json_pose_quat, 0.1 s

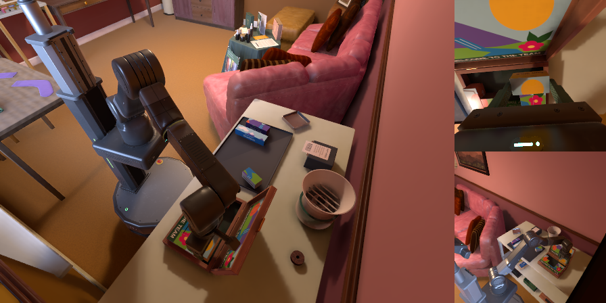R 594 -387 103, 0 0 -100, -17 -99 0, 78. Base. Camera 722 -572 768, -22 62 -76, 94 33 0
{"arm": {"position": [0.594, -0.387, 0.103], "rotation": [0.002, -0.996, 0.085, 0.002], "gripper": 0.078}, "base": [0.000, 0.000, 0.000]}

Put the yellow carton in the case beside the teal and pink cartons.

{"arm": {"position": [0.594, -0.386, 0.097], "rotation": [0.001, -0.996, 0.084, 0.002], "gripper": 0.077}}
